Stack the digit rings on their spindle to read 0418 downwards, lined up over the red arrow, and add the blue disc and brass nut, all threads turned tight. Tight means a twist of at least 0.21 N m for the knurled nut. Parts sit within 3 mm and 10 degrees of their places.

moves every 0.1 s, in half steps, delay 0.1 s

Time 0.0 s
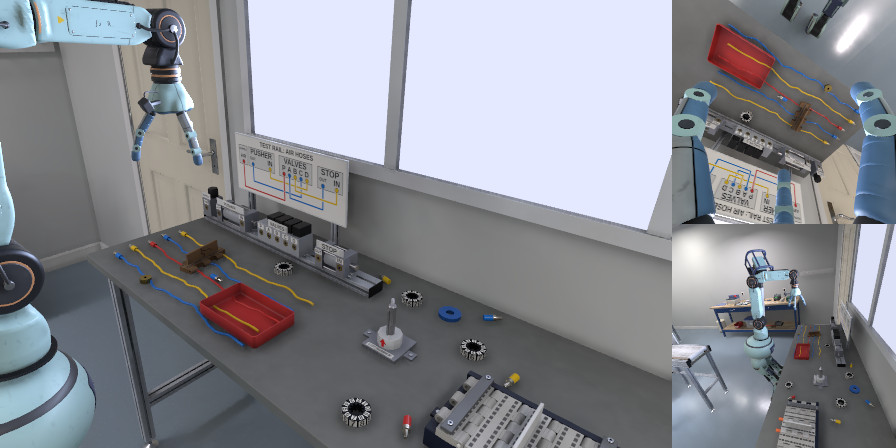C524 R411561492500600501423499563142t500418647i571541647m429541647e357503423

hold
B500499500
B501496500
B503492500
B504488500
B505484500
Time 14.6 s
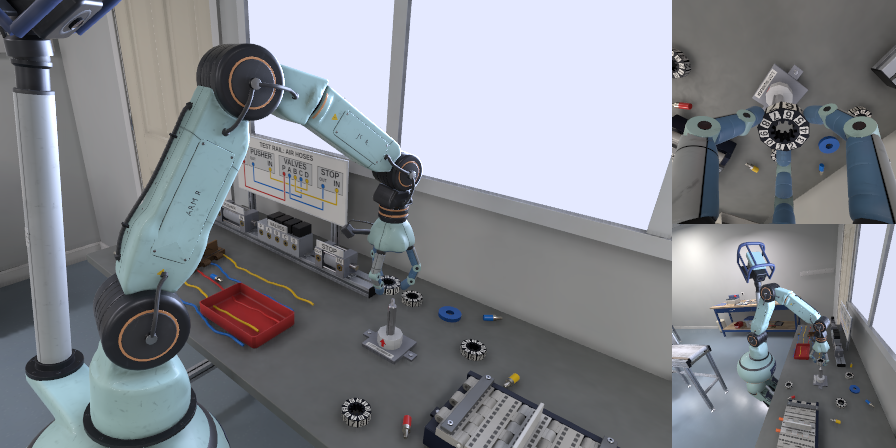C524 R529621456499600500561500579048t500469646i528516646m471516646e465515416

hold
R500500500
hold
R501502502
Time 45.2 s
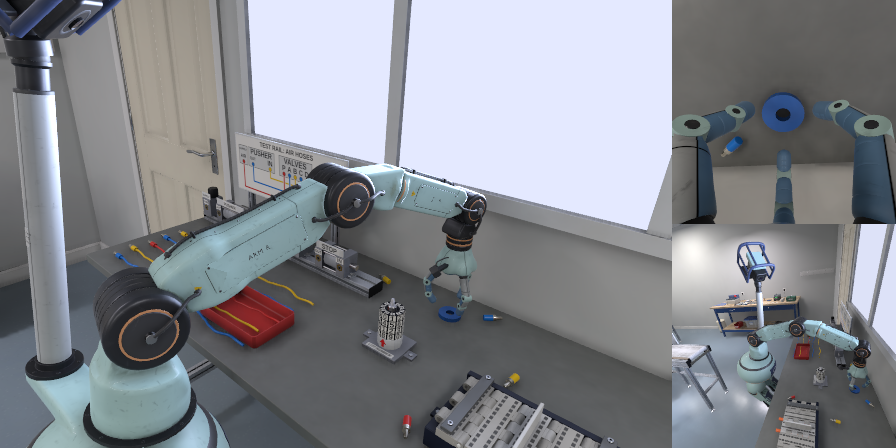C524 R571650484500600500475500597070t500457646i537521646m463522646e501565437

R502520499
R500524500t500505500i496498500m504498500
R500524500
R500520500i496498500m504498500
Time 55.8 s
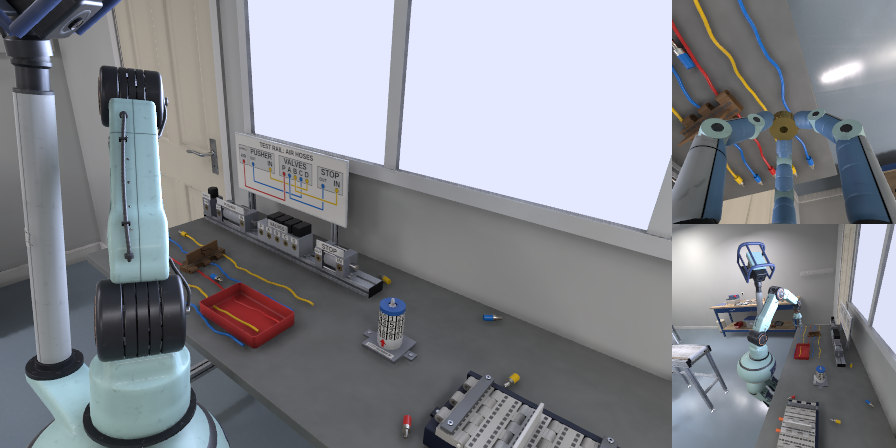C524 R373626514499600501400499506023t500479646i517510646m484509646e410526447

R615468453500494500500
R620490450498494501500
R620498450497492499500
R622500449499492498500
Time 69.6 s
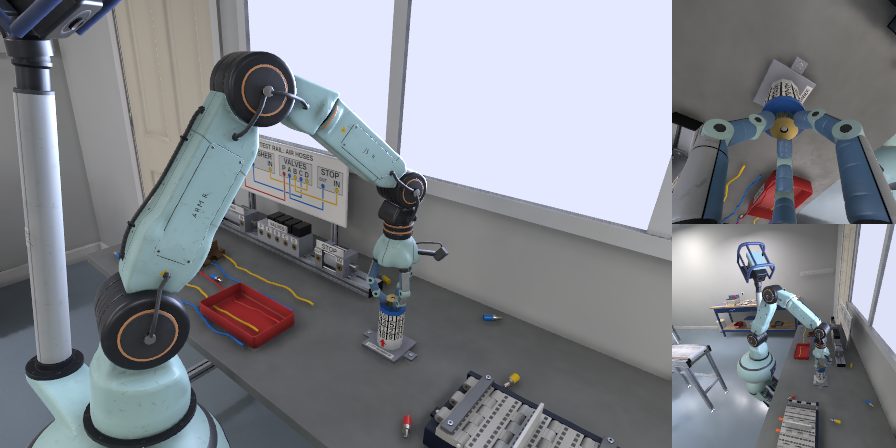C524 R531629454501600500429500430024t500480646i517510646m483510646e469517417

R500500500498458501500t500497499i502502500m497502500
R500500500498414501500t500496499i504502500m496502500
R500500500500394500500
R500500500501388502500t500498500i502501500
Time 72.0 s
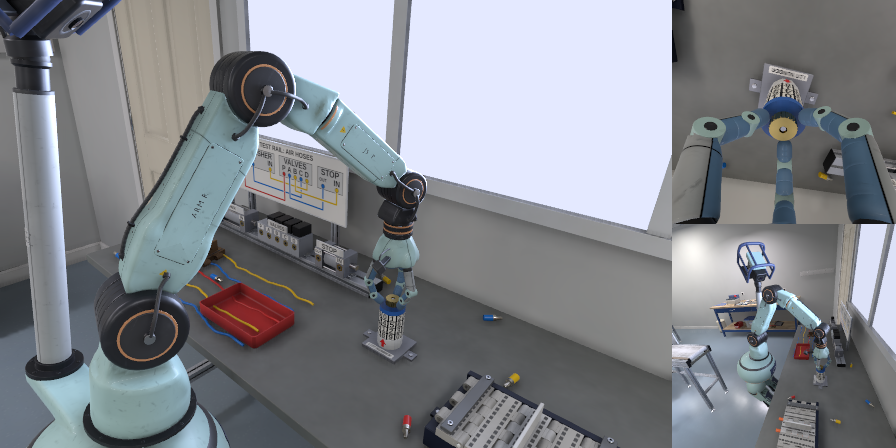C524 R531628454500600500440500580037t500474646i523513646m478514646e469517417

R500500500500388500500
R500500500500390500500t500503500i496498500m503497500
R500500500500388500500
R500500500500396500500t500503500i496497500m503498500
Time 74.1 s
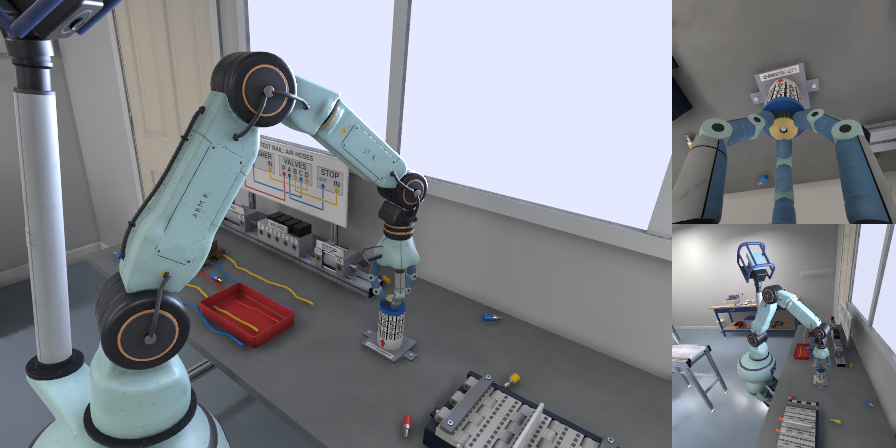C524 R531629454500600500503500600023t500480646i517510646m483510646e469517417

R499498498500610500500
R499498498500612500500
R497498499499610498500
R497498499499612498500
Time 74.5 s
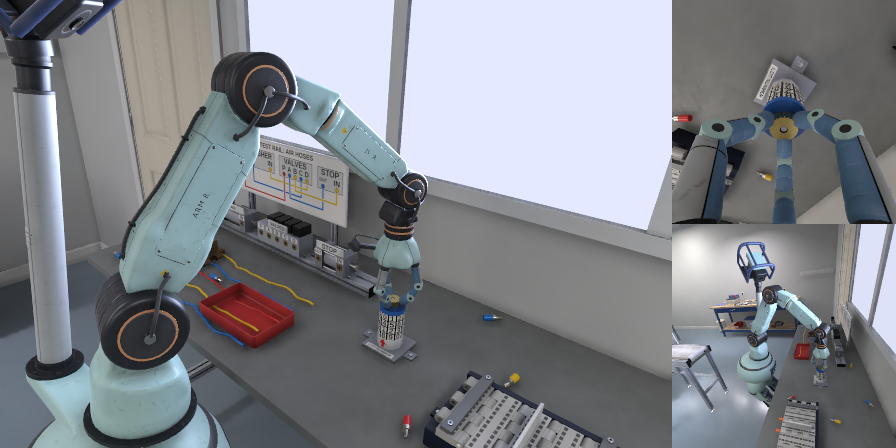C524 R532629454500600500576500566023t500480646i517510646m484510646e469517417

R497498499502614499500
R497498499502612499500
R498498501500612500500
R498498501500612500500
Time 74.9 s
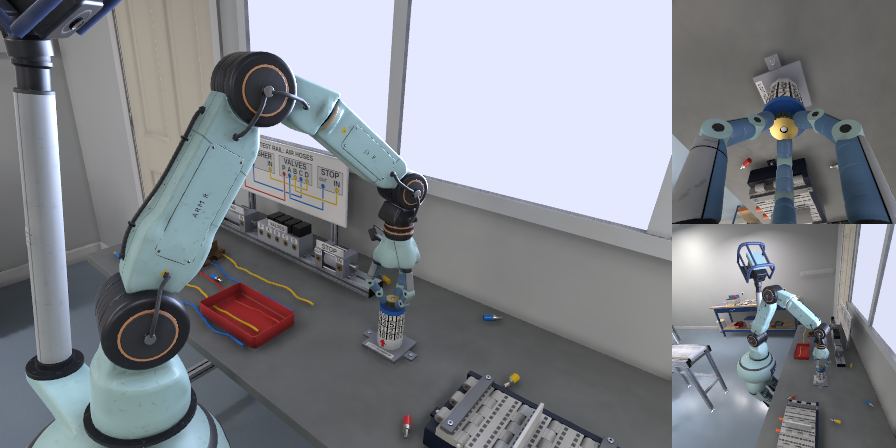C524 R531629454500600500599500487023t500480646i517510646m484510646e469517417

R498498501499612498500
R498498501499612498500
R498498501502610499500
R498500501502610499500m518487489
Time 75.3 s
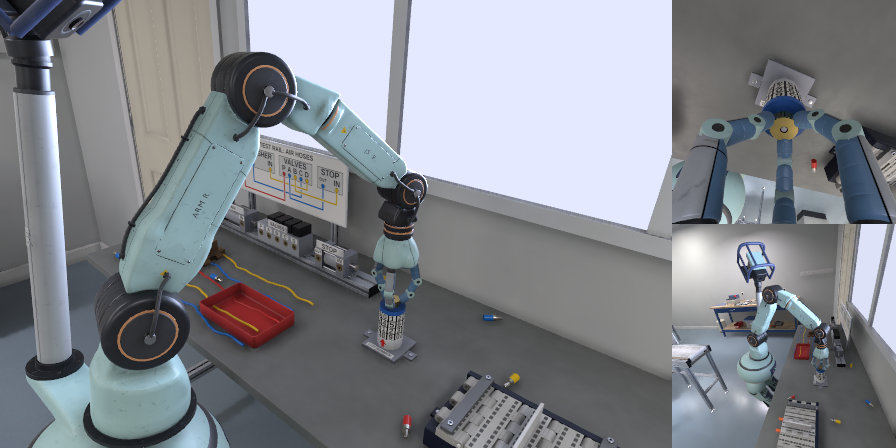C524 R531629454500600500557500418023t500480646i517510646m484510646e469517417

R498498501500610500500
R498498501499612498500
R500500500499612498500
R500498500500610500500
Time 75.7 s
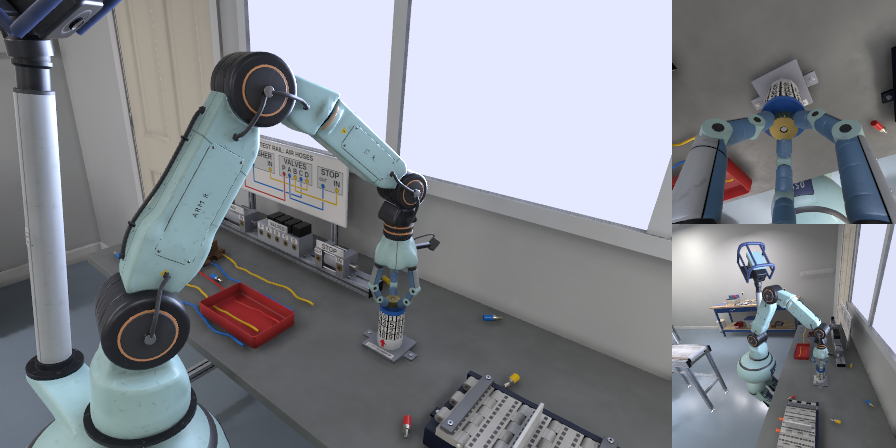C524 R531629454500600500477500403023t500480646i517510646m484510646e469517417

R500498500500602500500t500511495i484492492m513491492
R500498500500564500500t500504499i494497498m505497498
R500498500500516500500t500499500i501500500m499501500
R500500500500458500500t500497500i503501500m498502500
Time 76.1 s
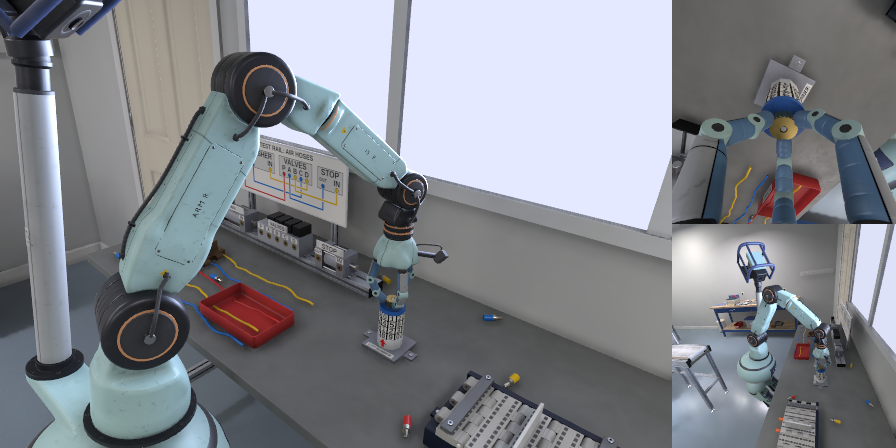C524 R531629454500600500427500432025t500479646i518510647m483510646e469517417

R500500500500414500500t500496500i503502500m497502500
R500500500500392500500
R500500500500390500500t500499500i502501500m498501500
R500500500500390500500t500499500i502501500m498501500
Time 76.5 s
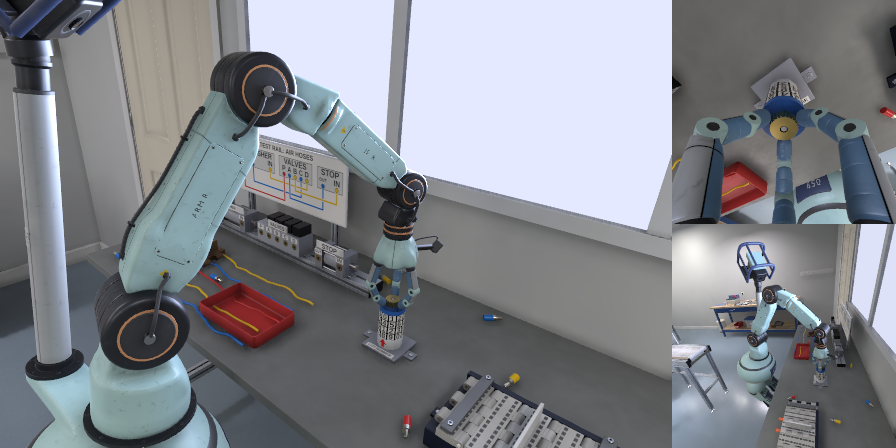C524 R531629454500600500482500402032t500475646i521512647m480512646e469517417

R500500500498388501500m498501500
R500500500498388501500
R500500500501388502500
R500500500501390502500m499500500
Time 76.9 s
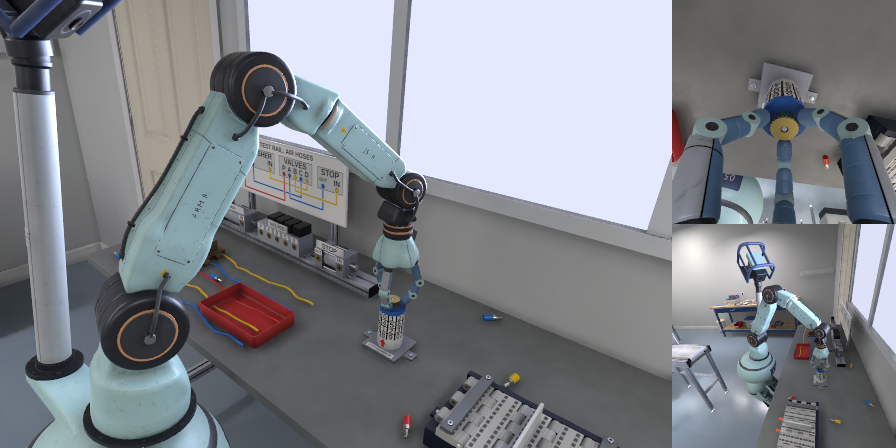C524 R531629454500600499561499421036t500474646i522513647m478513646e469517417

R500500500500388500500
R500500500498388501500
R500500500499388503500
R500500500501388502500
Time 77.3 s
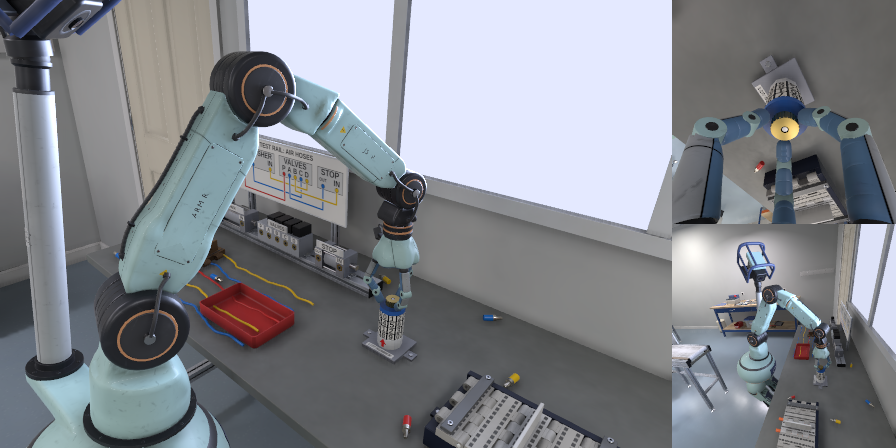C524 R531629454500600499600500492036t500474646i522513647m477513646e469517417

R500500500500388500500
R500500500500388500500t500499500
R500500500498390501500
R500500500498390501500
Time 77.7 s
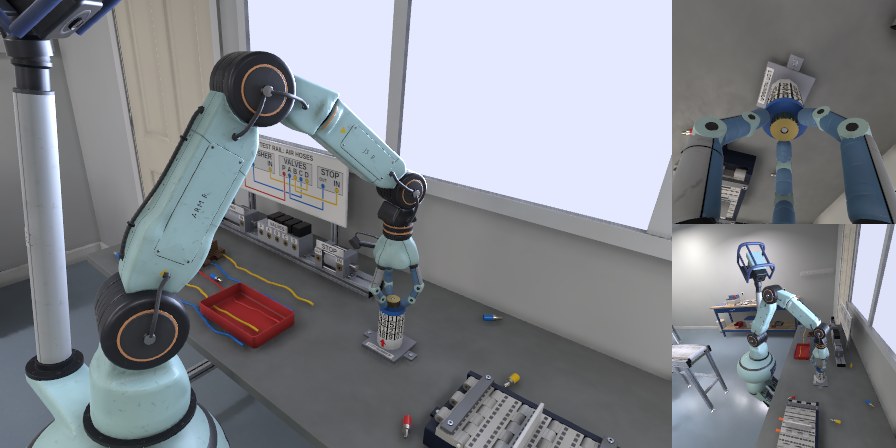C524 R531629454500600500573500569036t500474646i522513647m477513646e469517417

R501500502499390503500
R500500500501390502500
R500500500500388500500
R500500500500388500500
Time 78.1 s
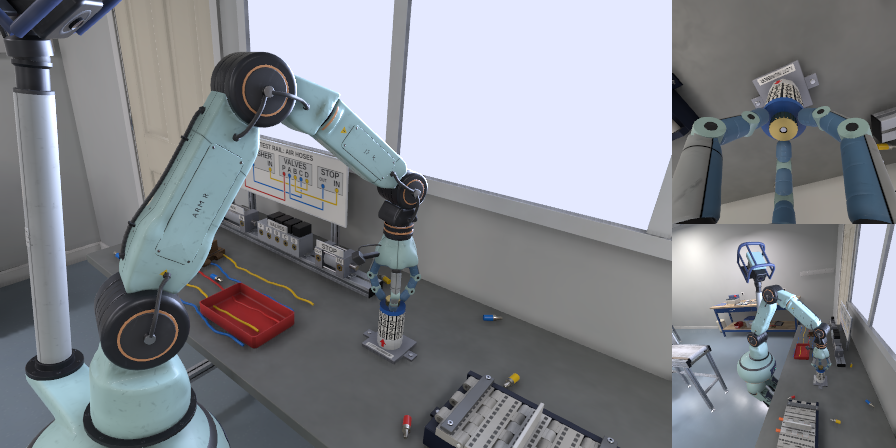C524 R531629454500600500498500600037t500473646i522513647m477513646e469517417

R500500500498388501500
R500500500498388501500
R500500500500388500500
R500500500501388502500
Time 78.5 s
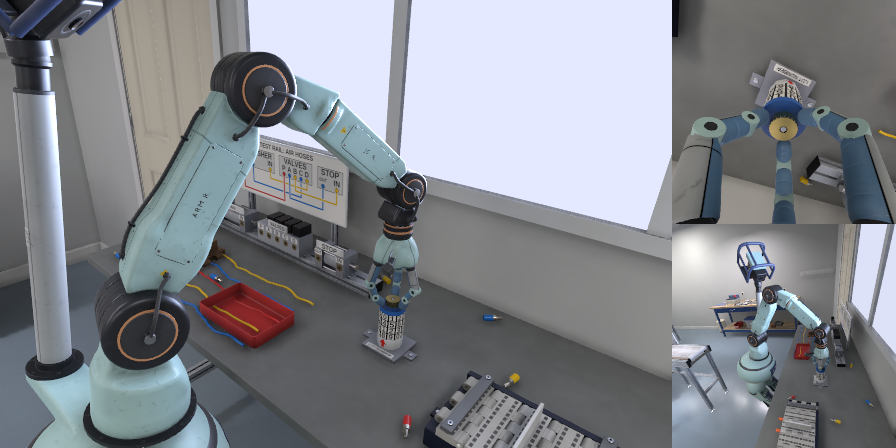C524 R531629454500600500424500565037t500473646i522513647m477513646e469517417

R500500500501388502500t500505500i495498500m504498500
R500500500500388500500
R500500500500398500500t500505500i495497500
R500500500500436500500t500505500i495497500m504498500
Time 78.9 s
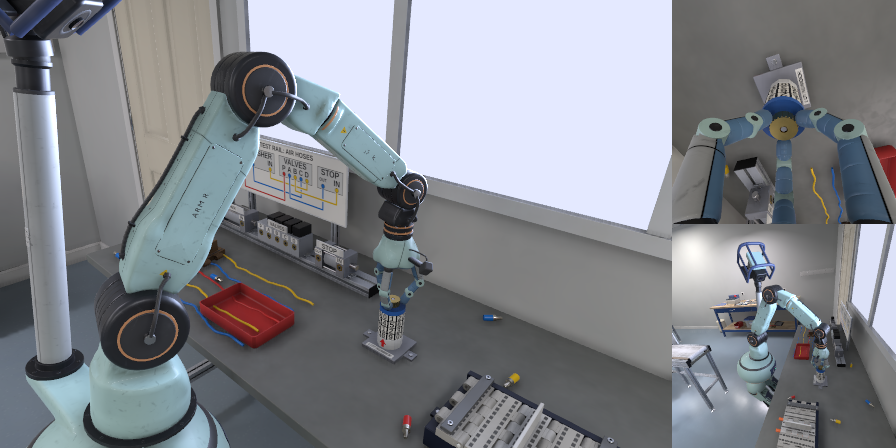C524 R531629454500600500401500488029t500477646i519511647m480512646e469517417

R500500500500476500500t500499500i500499499m504498500
Rt500499500i500499499m501499500
Rt500507497i491494496m507496497
R500500500500508500500t500513495i484490492m513493493
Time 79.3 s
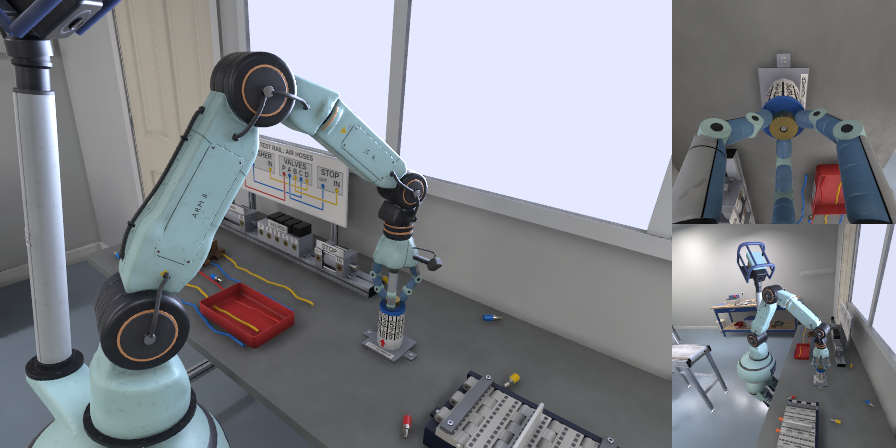C524 R531629454500600500405500469028t500477647i518511647m482510647e469517417

R500500500500548500500t500514494i482489491m515491492
R500500500500590500500t500516493i480488489m518490490
R500500500499608498500t500516493i479488488m518489489
R500500500499610498500t500518491i476487486m521488487
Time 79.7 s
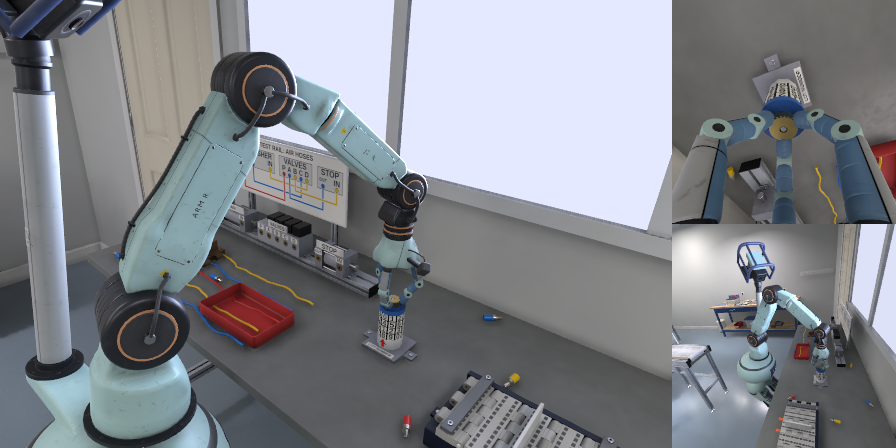C524 R531629454500600500401500514024t500480646i517510646m483510646e469517417

R500500500500610500500t500520490i474485483m523486485
R500500500500612500500t500521489i473485482m524486484
R500498500500612500500
R500498500502612499500
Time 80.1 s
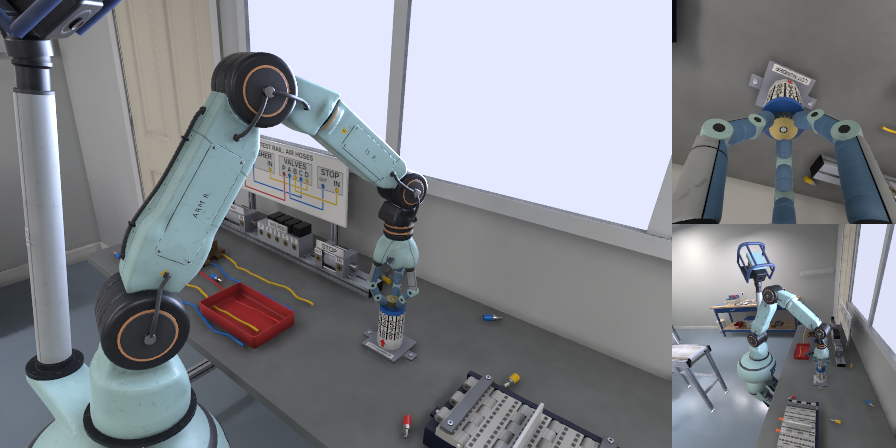C524 R531629454500600499443500582023t500480646i516510646m483510646e469517417

R500500500501612497500
R500500500499612498500
R500498500500612500500
R500498500500610500500
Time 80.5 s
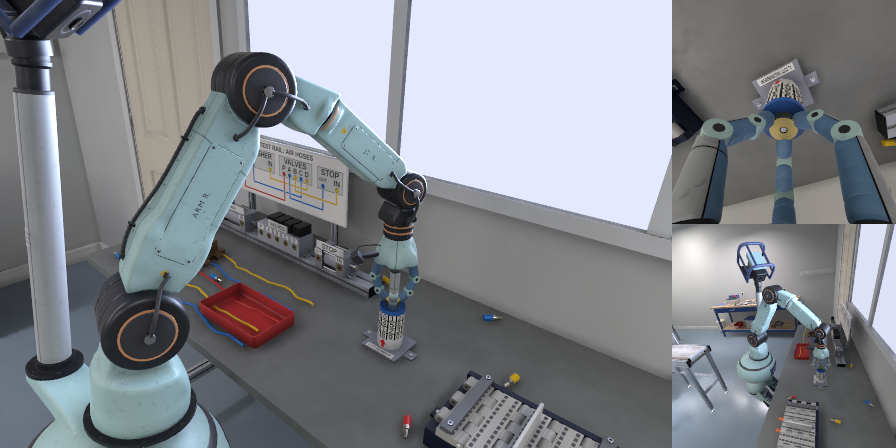C524 R531629454500600499524500597023t500480646i516510646m483510646e469517417

R500500500502610499500
R500500500501612497500
R500498500499612498500
R498498501500612500500
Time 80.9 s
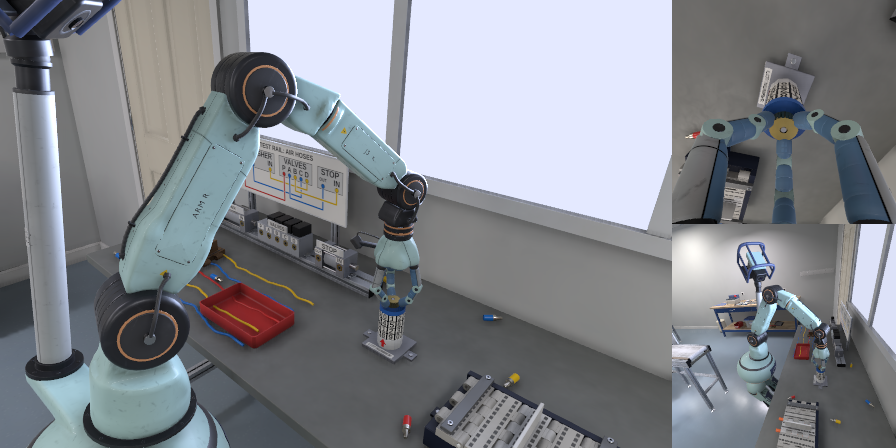C524 R531629454500600500588500548023t500480646i516510646m483510646e469517417

R498500501502612499500
R500500500502612499500
R500498500500612500500
R500498500500612500500
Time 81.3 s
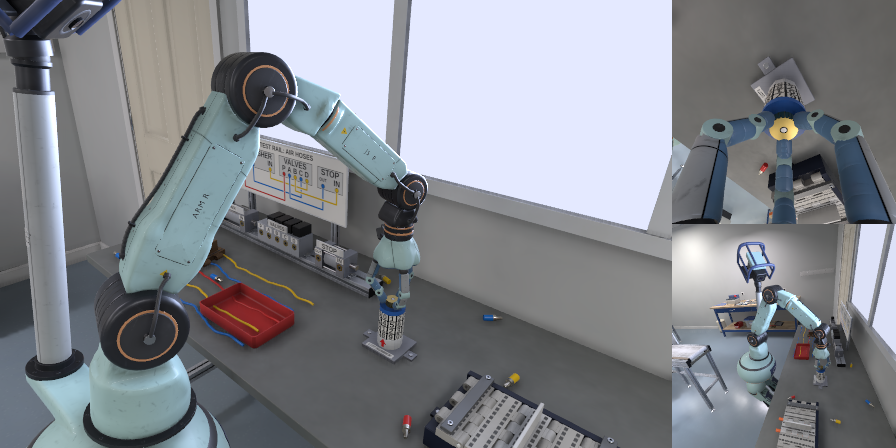C524 R531629454500600500594500467023t500480646i516510646m483510646e469517417

R498500501499614498500
R498500501499612498500
R500498500500610500500
R500498500500610500500
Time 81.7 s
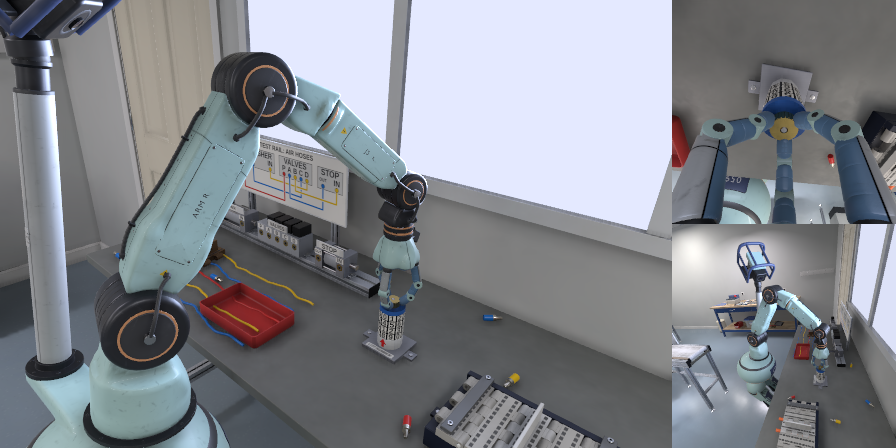C524 R531629454500600500537500407023t500480646i516510646m484510646e469517417

R498500501499610498500
R498500501499612498500
R500498500500612500500
R500498500500602500500t500515493i479489488m518488490
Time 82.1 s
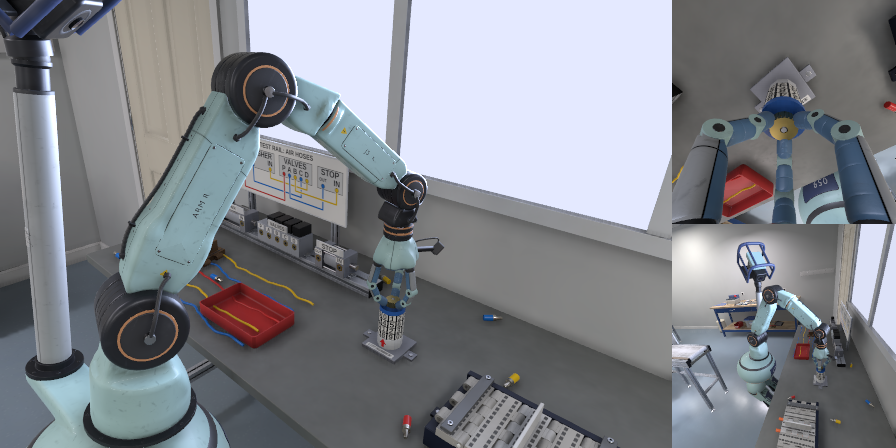C524 R531629454500600500457500410023t500480646i516510646m484510646e469517417

R500500500499564498500t500505498i492496497m507496497
R500498500499514498500t500499500i501500500m499501500
R500500500500456500500t500497500i503501500m498502500
R500500500501412502500t500496500i504502500m497502500
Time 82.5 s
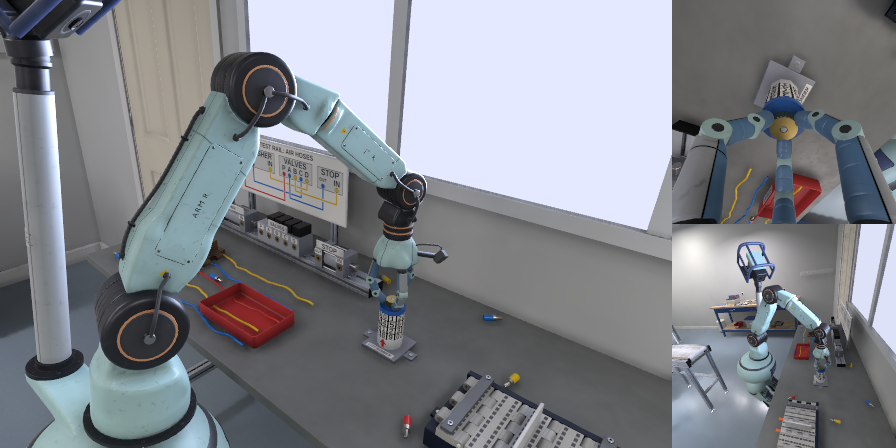C524 R531629454500600499430500428027t500478646i518511647m482511646e469517417

R500500500501392502500
R500500500500388500500t500499500i503501500
R500500500500386500500t500499500m498501500
R500500500500386500500t500499500m498501500
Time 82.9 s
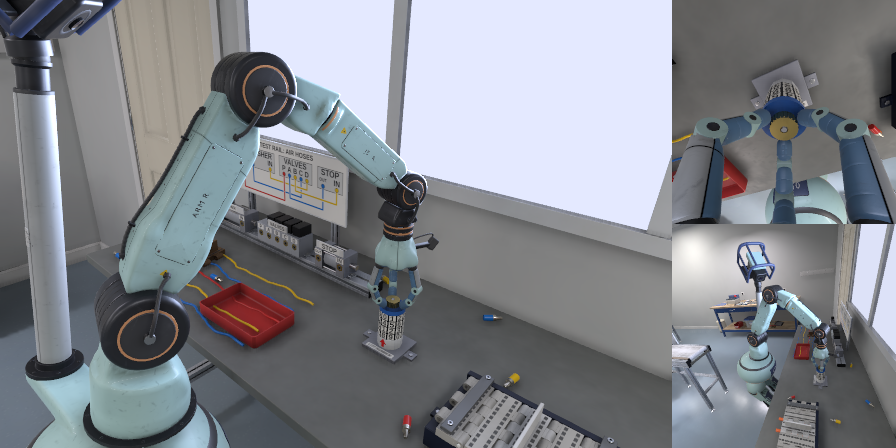C524 R531629454500600500503500400033t500475646i522513647m480512646e469517417

R500500500498386501500
R500500500499386503500t500499500i501500500
R500500500501386502500m499500500
R500500500501388502500
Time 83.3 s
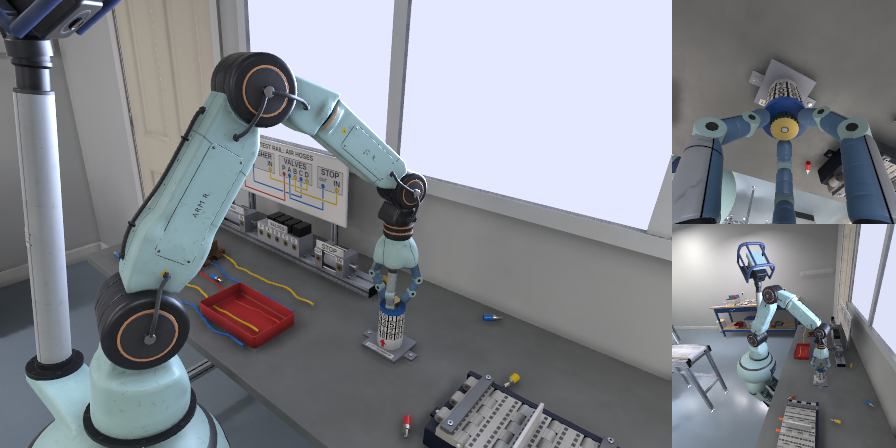C524 R531629454500600500578500437036t500474646i523513647m478513646e469517417

R500500500500388500500
R500500500500388500500
R500500500498388501500
R500500500498386501500
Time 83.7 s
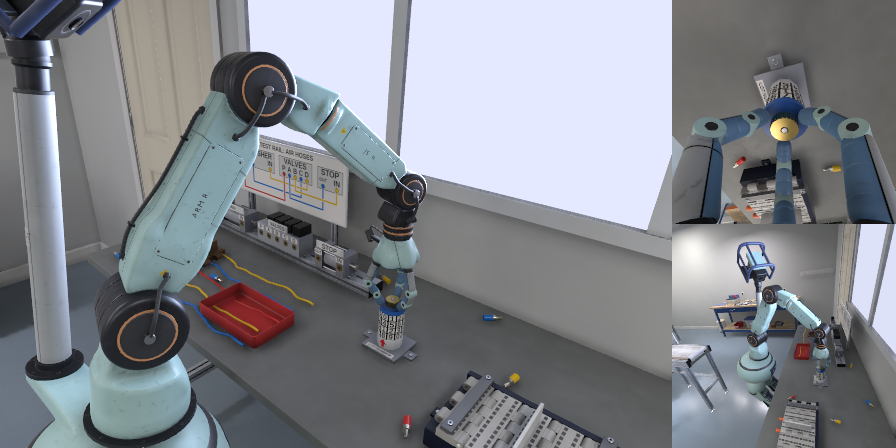C524 R531629454500600500599500516037t500474646i523513647m477513646e469517417

R500500500501386502500
R500500500501384502500
R500500500498386501500
R500500500498388501500
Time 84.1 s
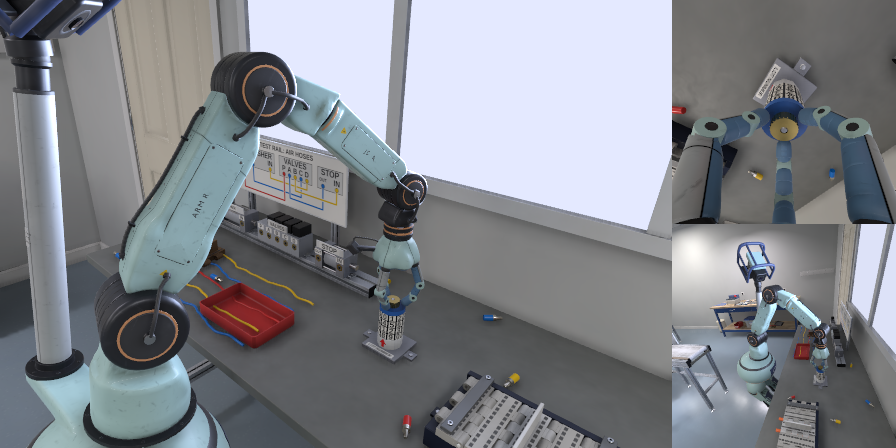C524 R531629454500600500552500585037t500474646i523513647m477513646e469517417

R500500500500386500500
R500500500500388500500t500504500i495497499m504498500
R500500500498388501500
R500500500499396503500t500504500i495497500m504498500
